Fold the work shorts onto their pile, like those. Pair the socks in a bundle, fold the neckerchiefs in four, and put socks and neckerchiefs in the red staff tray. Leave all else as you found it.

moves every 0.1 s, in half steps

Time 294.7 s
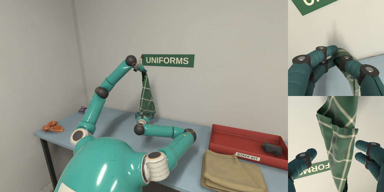C518 R497629524513503599401500513065t500458645i512540647m488541646e564635460 L496551560530541586580539454000t500504645i512495646m488497647e425580511

Re503426493
R500498500500500500500e498432493
Rt500503500i500497500m500497500e495434491
R494500500499504502500t500505500i500495500m500495500e486448503 L500500500501496498500
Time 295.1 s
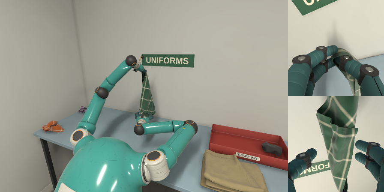C518 R497629524513503599401500513064t500459645i512540647m488540646e564620459 L496551560530541586580539454000t500504645i512495646m488497647e425580511

R487500499499508502500t500505500e467466517 L498500499501492498500
R478502502498514499500t500505500i500495500m500495500e450484534 L496502499503488499500
R470502501498520499500t500502500i500499500m500499500e430490546 L496500499504484500500
R466502499497524501500t500506499i500495499m500496499 L497500497504484500500
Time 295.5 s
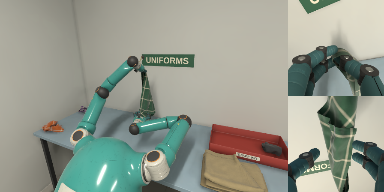C518 R493630525523504597403500523054t500464645i512535647m488535646e553615465 L495552560523539589584540462000t500504646i512495646m488497647e427579510

R465502501497524501500t500501500i500499500m500499500e418476539 L494500498505482498500
R462502504497524501500t500506500i500495500m500495500e404420520 L494500498505482498500
R464500505497524501500t500499501i500500501m500499501e393396503 L495502496504482500500
R468498505497524501500e401414495 L493500497504482500500
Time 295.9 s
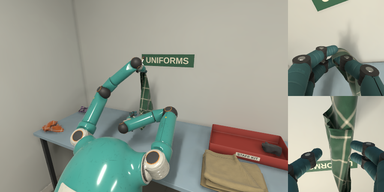C518 R486630525540505591408500540047t500468645i512532647m488532646e533601470 L494552559511535593588540475000t500504646i512495646m488497647e430579508

R469500507497524501500e407444496 L494500498504482500500
R470500512497524501500t500499500i500501500e411464497 L497500497505482498500
R468502515497524501500e419480498 L496502499504482500500
R468500515499524502500e421492499 L496500499504482500500
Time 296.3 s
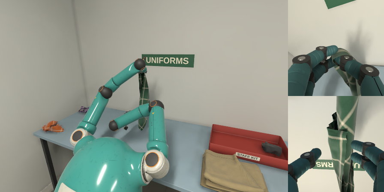C518 R480630528557507582418500557050t500466646i512533647m488533647e513593469 L492552559498532595591540488000t500504646i512495646m488497647e434578505

R468502515499522502500e424496496 L496500499504482500500
R468502515497522501500e427500495 L496500499506482502500
R470502516497524501500e427508495 L496500499506482502500
R468500515499524502500e427516495 L495502496504482500500
